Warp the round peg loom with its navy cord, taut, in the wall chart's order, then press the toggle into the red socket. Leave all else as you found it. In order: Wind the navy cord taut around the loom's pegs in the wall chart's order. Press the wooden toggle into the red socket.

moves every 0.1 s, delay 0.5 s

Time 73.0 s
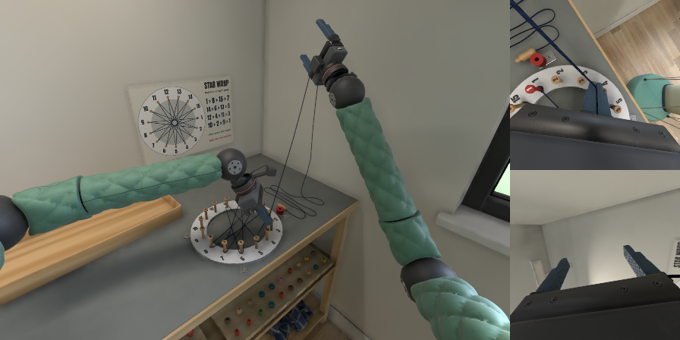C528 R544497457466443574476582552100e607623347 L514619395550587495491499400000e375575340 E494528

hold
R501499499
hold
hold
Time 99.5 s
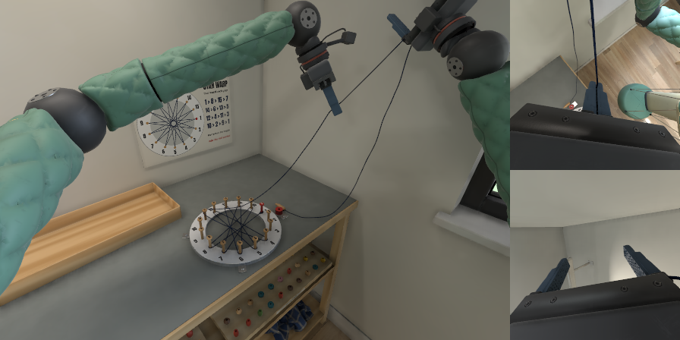C528 R589473421465443574476582552100e655605323 L553543403549587492483501402000e416532355 E494528

R497497500 L478558501500498500500e481537496
R497496501 L483552495e487532497
R498495501 L489547489
R497496500 L492548481500501500500
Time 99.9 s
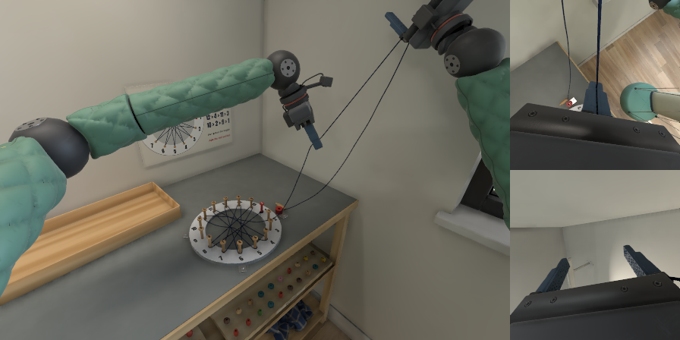C528 R588473422465443574476582552100e654605324 L544568404550587493485501401000e404545354 E494528

R497496500 L494550476500502500500
R495497501 L492548477500502501500e492528495
R495499500 L489541481e490522494
R494501500 L483530486e486520492
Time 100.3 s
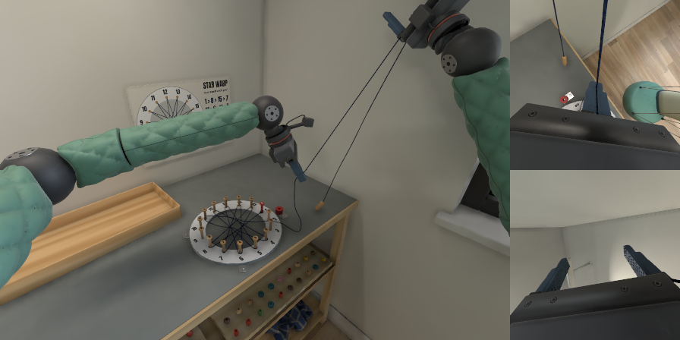C528 R587472423465443574475582552100e653604326 L537592402550586494487501401000e396558351 E494528

R493504500 L477520491500499500500e483514491
R491505500500499500500 L471506501500498500500
R490506499 L465497510500496500500
R488506499 L458494515500495500500
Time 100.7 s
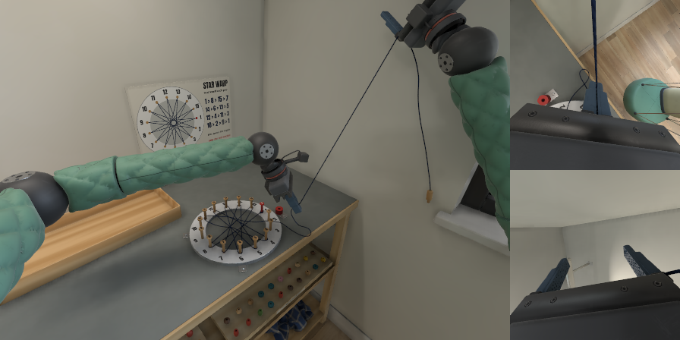C528 R586472424465443574476582552100e652605327 L534612393549587493485500401000e390569349 E494528

R487508500 L453494516500495500500
R485509500 L449490511500495500500e470498482
R484508499 L448485504500496500500e468492480
R482508498 L443479500500496501500
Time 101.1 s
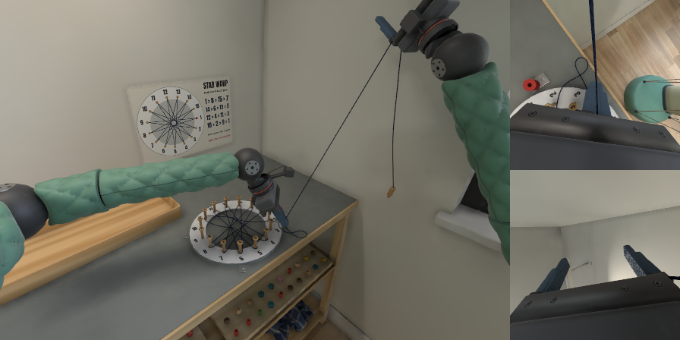C528 R583475424465443574475582552100e649608328 L522617394550587495488501401000e379571343 E494528

R480508497e480517507 L440477497499496501500
R477510498e477517508 L438477497500496500500
R474512499 L437479497500495500500
R473512497 L440485497500496500500
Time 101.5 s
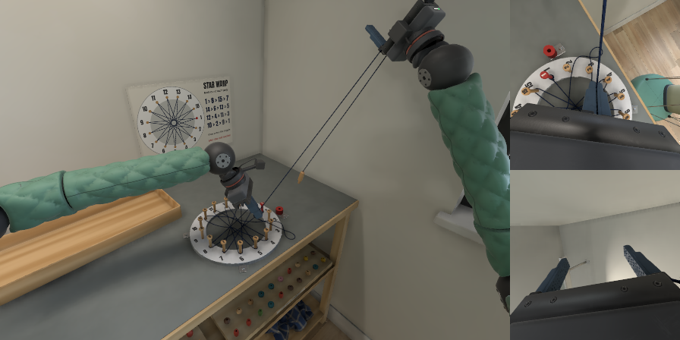C528 R577480424465443574475582552100e644613329 L501613398551586499496501400000e364569334 E494528

R474512497 L444491496500496500500e472497470
R475513498 L454495496
R477513498 L466499497499498501500
R481513498 L482512498
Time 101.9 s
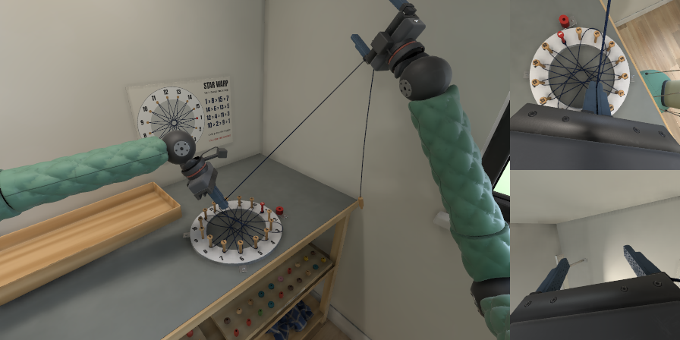C528 R567485424465443574475582552100e635620333 L475604398550586502503501400000e347565320 E494528

R485513499 L496524499
R488513500 L504533500
R490511501 L506534502
R494507502 L504525509501499500500e509512509
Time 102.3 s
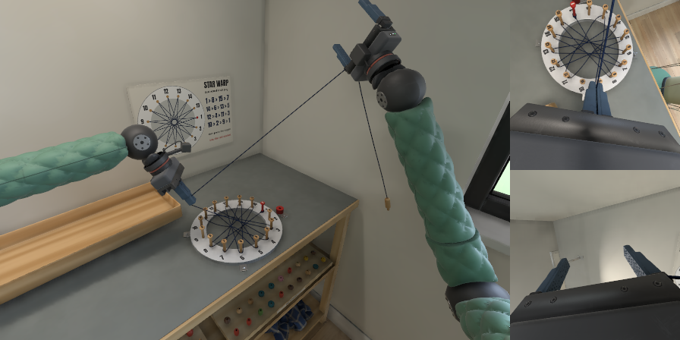C528 R557491424465443574475582552100e625627335 L455602396550586504507500400000e336563308 E494528

R498502504 L501514518501498500500e511507512
R503497505 L500504527500497500500e515505517
R507493507 L502499533500497500500e519503522
R513486507 L509493528
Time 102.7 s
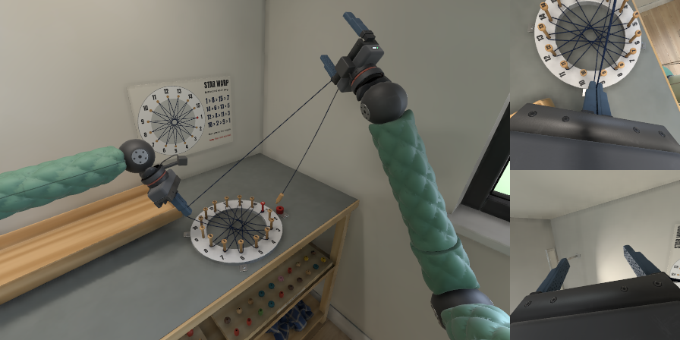C528 R551497424465443574475582552100e620632335 L455615397550587503507500400000e337569307 E494528

R518481506e512484505 L517491516
R521478503e516481504 L526491504500501500500
R521478501 L534494496501503500500
R520480501 L533500491501503501500
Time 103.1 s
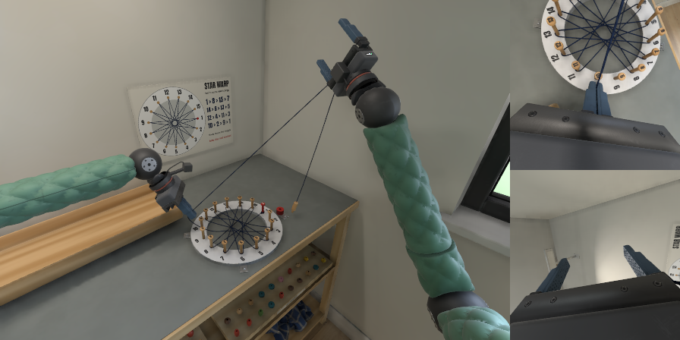C528 R551498427465443574475582552100e620632335 L456620408550586505511500401000e342571313 E494528

R517482502 L530506488500503500500
R511486501 L525508488500503500500
R507490500 L521506489500502500500
L512503493500501500500
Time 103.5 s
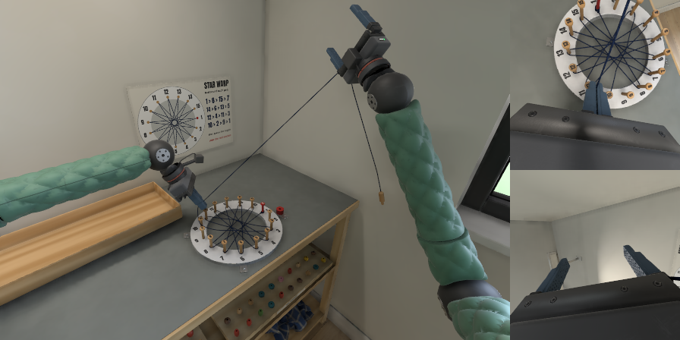C528 R559490429465443574475582552100e627624336 L466617412550586504509500400000e348570320 E494528

R500497498 L504500496
hold
hold
hold
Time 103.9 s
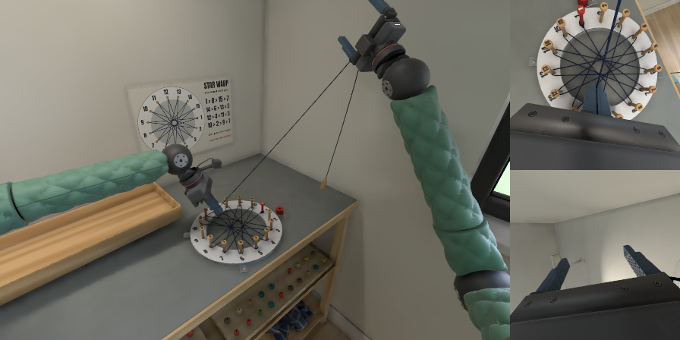C528 R565484430465443574475582552100e632618336 L477620407550587502505500400000e353573324 E494528

hold
R500498499
hold
hold
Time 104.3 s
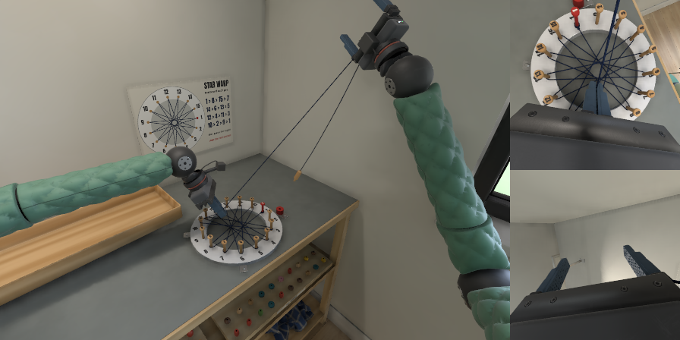C528 R565484430465443574475582552100e633617336 L478621407550587502504500400000e353573325 E494528

R500499498
hold
hold
hold
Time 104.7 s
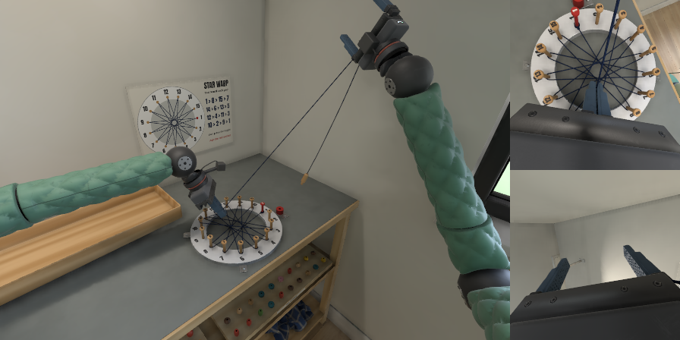C528 R565484430465443574475582552100e633617336 L478621407550587502504500400000e353573325 E494528

hold
hold
R502495499 L497492498
R505492499 L494486498e499495500
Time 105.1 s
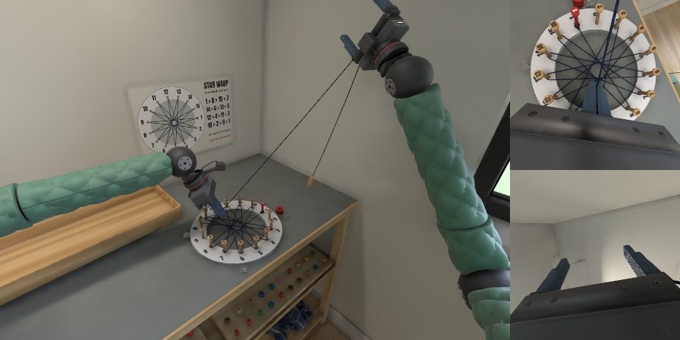C528 R565484430465443574475582552100e633618336 L478621407550587502504500400000e353573325 E494528

R506490499 L491484498
R506490499 L490487497
R505490500 L492491498500499500500
R504492500 L496495499500499500520
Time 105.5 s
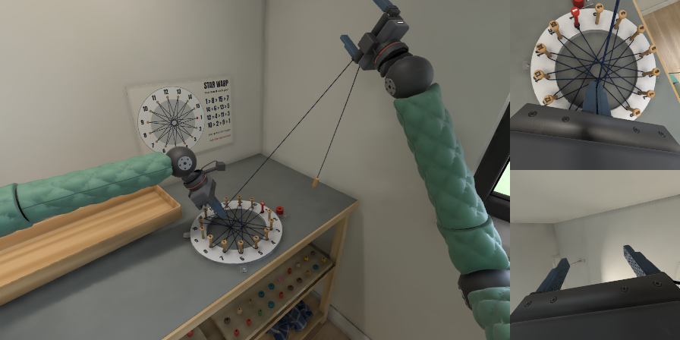C528 R566484430465443574475582552100e633617336 L478620406550587502504500400000e353573324 E494528

R503494499 L498498499
hold
L499498499
L500496499500500500530
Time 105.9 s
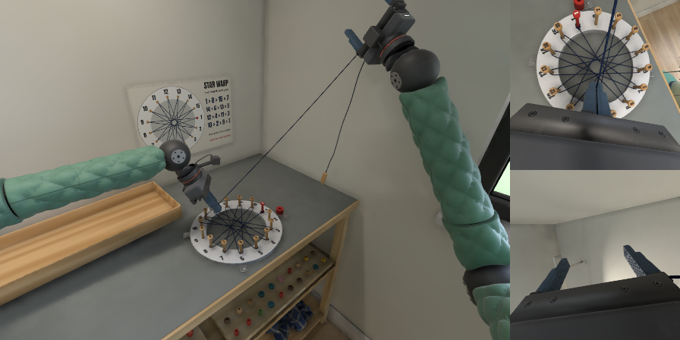C528 R568480431465443574475582552100e635614336 L474615406550587503505500400000e350569323 E494528

R501495499 L502486500
R504492499 L506473502
R505491499 L510461503
R505492499 L515453504e514481514
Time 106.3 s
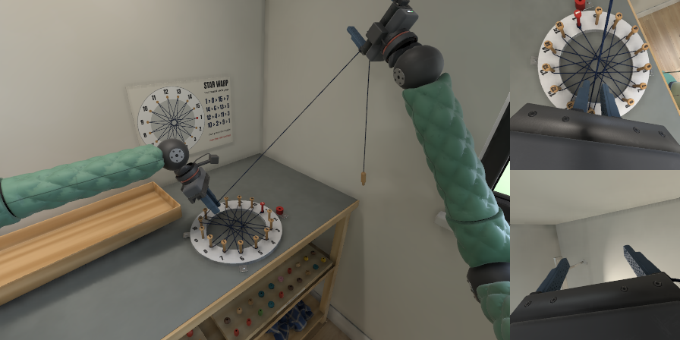C528 R569479431465443574475582552100e636613336 L474615406550587503505500400020e350569322 E494528

R504493499 L524449505500502500500e522478520
R504492499 L533451505500503500500e531479526
R504492500e502497501 L538452506500504500500e536480527
R504492500e500496502 L540451506501504500500e539480527
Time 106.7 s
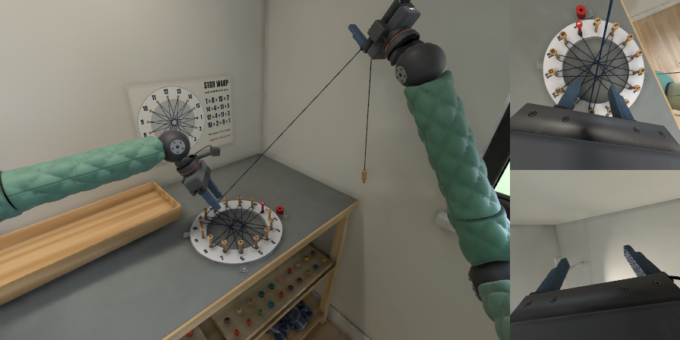C528 R570477431465443574475582552100e638611336 L477605407550587503505500400050e352565324 E494528

R503492499e501495501 L540451505501503500500e540479525
R503492498 L541450505500503500500e543479525
R502493498 L540451505500504499500e544479523
R502493499 L539451505500504499500e545479521
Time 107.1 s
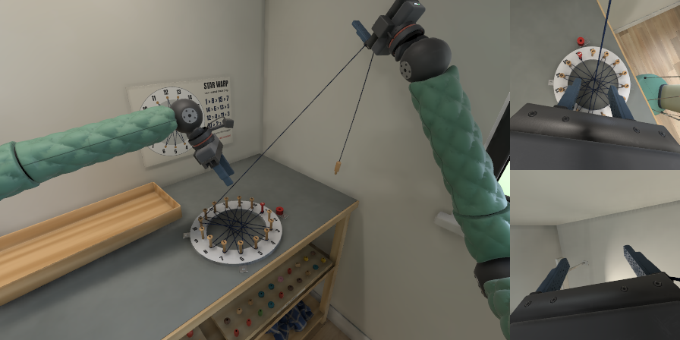C528 R572475432465443574475582552100e639608336 L490584410550587500501500400050e363554334 E494528

R502493499 L539451505500503500500e547477519
R503493498 L539453505501503500500e548477517
R503492498 L540452505501503500500e550477515
R502493498 L539454505501503499500e551478513
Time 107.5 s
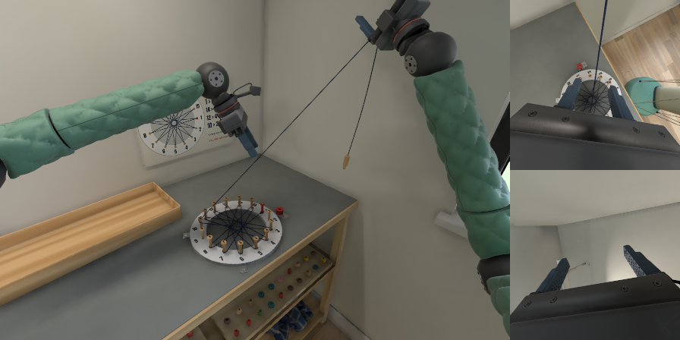C528 R574473432465443574475582552100e640606337 L508563413550587498496500400050e379543343 E494528

R502493498 L538466504500502499500e549483511
R500494499 L539475503
R501494499 L540482503
R501494499 L539484502501500500500
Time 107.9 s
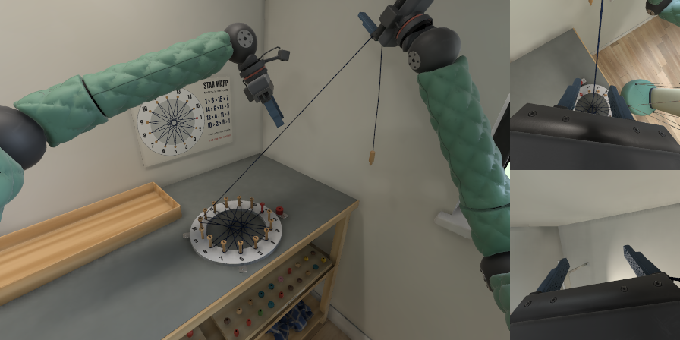C528 R575471432465443574475582552100e641605336 L525542416549587495491500400050e398531350 E494528

R501495499 L531486501
R500494499 L521485501501500500490
R500494498 L508490500
R500494498 L502495498500500499460
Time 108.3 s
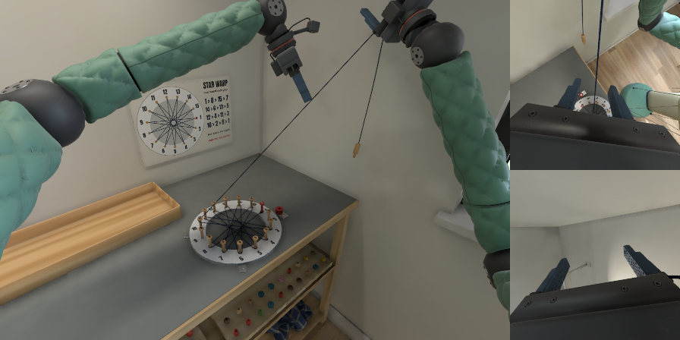C528 R577469432465443574475582552100e642602337 L543530418550587494489500401050e417523353 E494528

R501495499 L498498499500500499460
R501495499
R501496499
R501496499
